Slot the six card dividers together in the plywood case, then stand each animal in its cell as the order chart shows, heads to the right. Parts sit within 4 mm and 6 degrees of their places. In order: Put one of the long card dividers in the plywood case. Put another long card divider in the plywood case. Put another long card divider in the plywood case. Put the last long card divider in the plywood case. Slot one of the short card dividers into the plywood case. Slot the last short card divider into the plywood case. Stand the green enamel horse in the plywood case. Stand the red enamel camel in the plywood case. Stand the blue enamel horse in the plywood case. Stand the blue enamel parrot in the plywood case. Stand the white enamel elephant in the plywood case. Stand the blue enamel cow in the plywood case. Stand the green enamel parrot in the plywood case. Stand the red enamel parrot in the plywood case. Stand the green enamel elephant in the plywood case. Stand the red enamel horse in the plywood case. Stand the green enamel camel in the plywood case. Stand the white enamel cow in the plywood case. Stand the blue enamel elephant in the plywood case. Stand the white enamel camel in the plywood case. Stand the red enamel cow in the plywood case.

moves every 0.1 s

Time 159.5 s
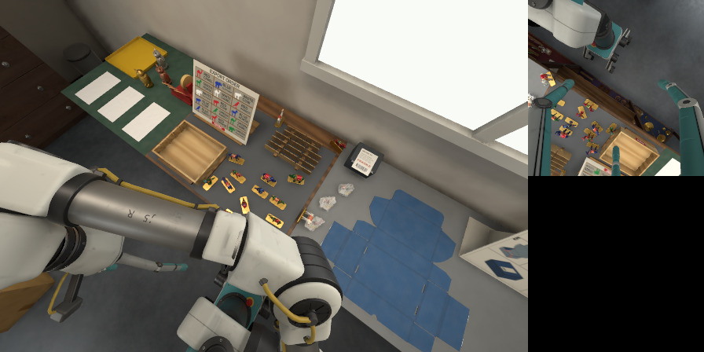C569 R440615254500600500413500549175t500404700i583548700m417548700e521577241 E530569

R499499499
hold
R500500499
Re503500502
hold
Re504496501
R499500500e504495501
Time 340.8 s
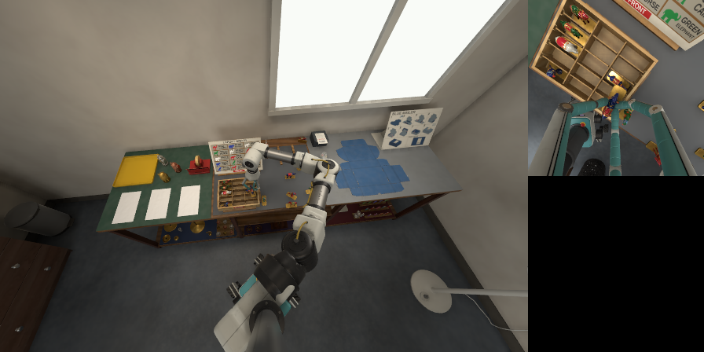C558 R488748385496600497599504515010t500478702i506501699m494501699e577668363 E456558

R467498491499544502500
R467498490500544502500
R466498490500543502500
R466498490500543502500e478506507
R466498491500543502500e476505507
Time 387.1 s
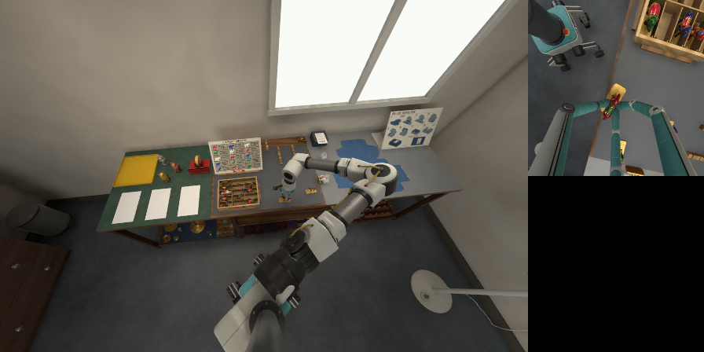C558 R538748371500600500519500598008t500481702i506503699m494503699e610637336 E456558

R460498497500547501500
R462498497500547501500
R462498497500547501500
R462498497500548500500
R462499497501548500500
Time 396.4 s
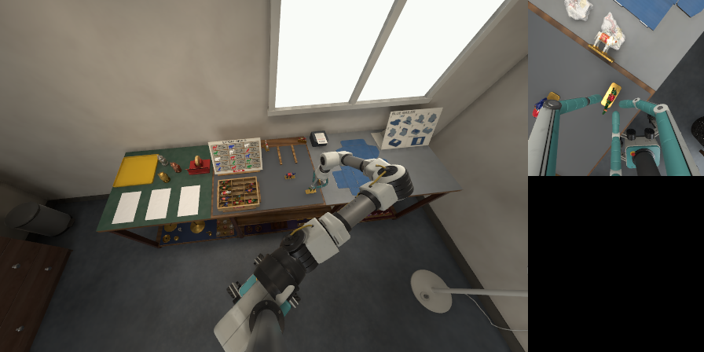C558 R592757394500600500520500402030t500462699i512507699m488506699e614628327 E456558

R500510498
R500521498
R500529498e499522511
R500528499
R499521501
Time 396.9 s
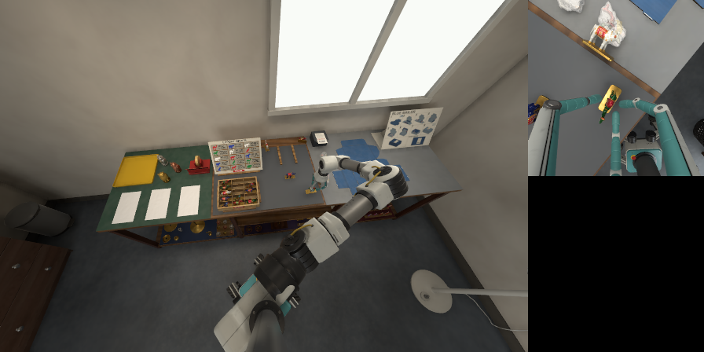C558 R592767394500600500520500402030t500462699i512507699m488506699e613632330 E456558

R498514502
R498506503
R499502501
hold
hold
Rt500507500i495497500m505497500
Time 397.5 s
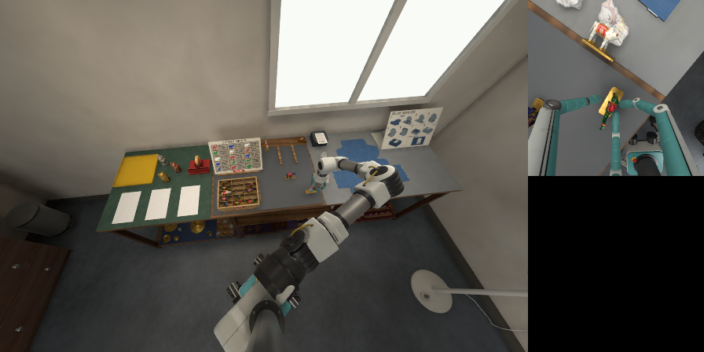C558 R592769395500600500520500402030t500462699i512507699m488506699e613635332 E456558

Rt500503502
Rt500503502i495497500m505497500
Rt500503502
Rt500506500
Rt500507500
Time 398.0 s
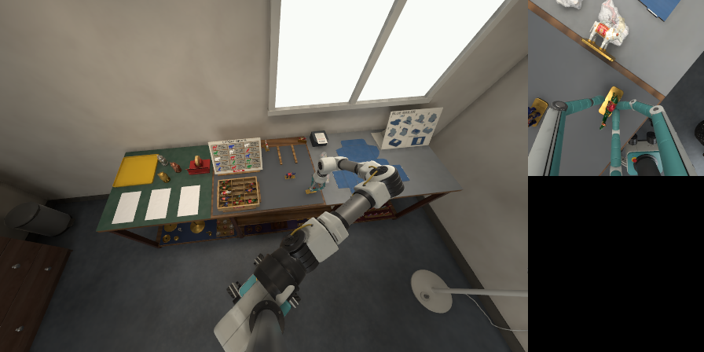C558 R592769395500600500520500402017t500469702i506503699m494503699e613635332 E456558

Rt500507500
Rt500507500
Rt500507500
Rt500508499
Rt500508499
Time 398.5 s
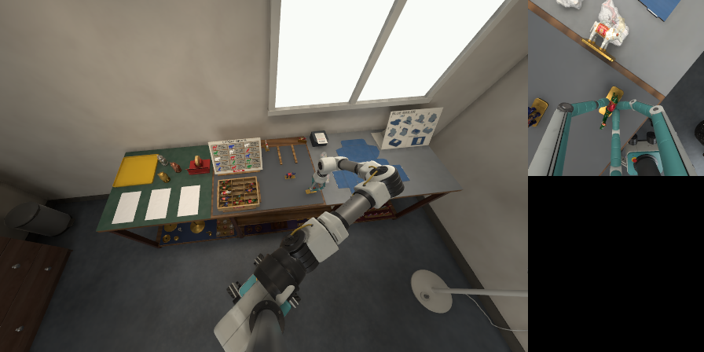C558 R592769395500600500520500402010t500480702i506504699m494504700e613635332 E456558

Rt500509498m501499500
Ri499498500m502498500
R499498499m503497500
R499493499i498495500m504495499
R499486499i498493499m504493498
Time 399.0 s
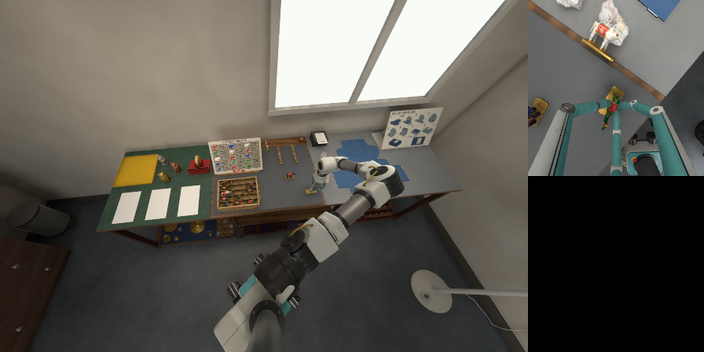C558 R592769395500600500520500402009t500483701i506505700m494505701e613635332 E456558

R500475499i497492498m503492497
R500467498
R500464498
R499467498
R499477499
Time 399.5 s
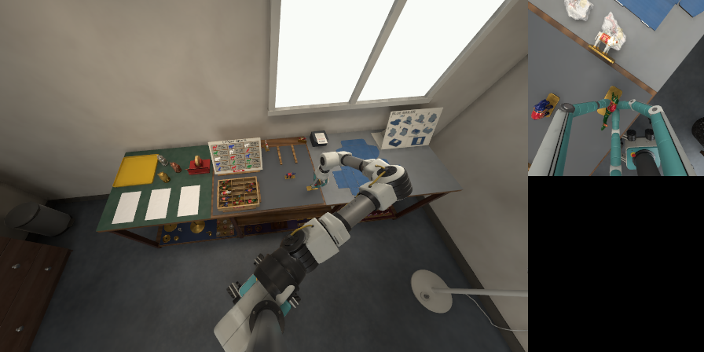C558 R592757395500600500520500402008t500482701i506502700m494503700e614628327 E456558

hold
hold
hold
R491488498500498500500
R480478497500495500500
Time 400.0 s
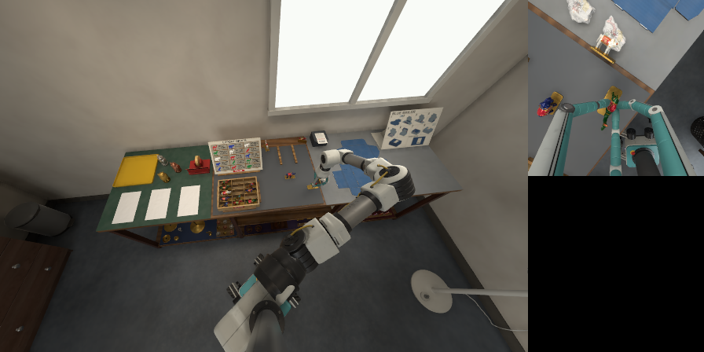C558 R591754395500600500520500402008t500482701i506502700m494503700e614627326 E456558

R461475495500486500500
R446481493499475500500
R441489493499466500500e496514514
R445495494499460499500
R451497495499458499500
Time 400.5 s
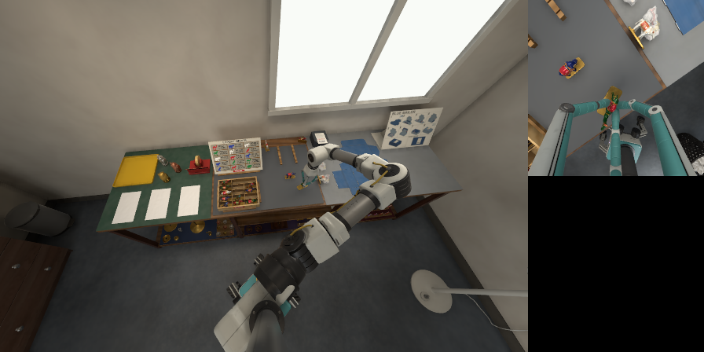C558 R571747393501600499555499416008t500482701i506502700m494503700e613628329 E456558

R454498495499457499500
R454498495499457499500
R455499494500456499500
R455498494500456499500
R455498494500457499500
